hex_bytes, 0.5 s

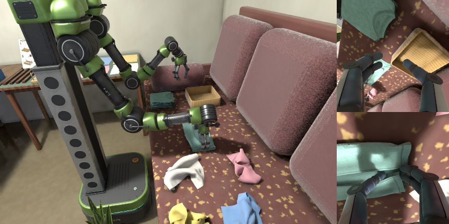R 143 734 801, 1 100 -6, 15 -6 -99, 31, tips 0 -24 146, 12 24 147, -12 24 147. L 62 553 1270, 3 98 -17, 79 9 61, 44, tips 0 31 145, 12 -30 146, -12 -30 146. Base. Camera 1454, -3 55 84, 100 5 0

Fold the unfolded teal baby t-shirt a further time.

80B7A4808800800800E1580087A7F98007907FC80078E7FC800800800800800800A58800800800800800800800800800800800800
